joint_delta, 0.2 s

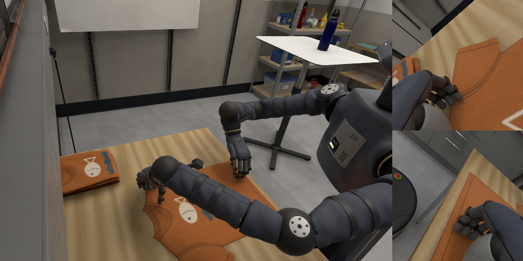R joints 52 32 -51 107 94 -92 -52, 412 -65 23, 0 0 -100, -46 89 0, 50, tips 15 14 124, 21 79 125, 4 79 125, -12 80 122, -27 82 109. L joints 75 18 -66 50 89 -65 -38, 697 85 23, 0 0 -100, -47 88 0, 49, tips 15 -15 124, 21 -79 125, 4 -79 125, -12 -80 122, -28 -82 109. Torso joints 552. Base. Camera 628 625 637, -5 -83 -55, -99 -1 11

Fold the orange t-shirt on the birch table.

R496500498499496503496501t500500501i500500500m500500500r500500500l500500500 L496499501498499503497501t500500500i500499500m500500500r500500500l500500500 B500500500
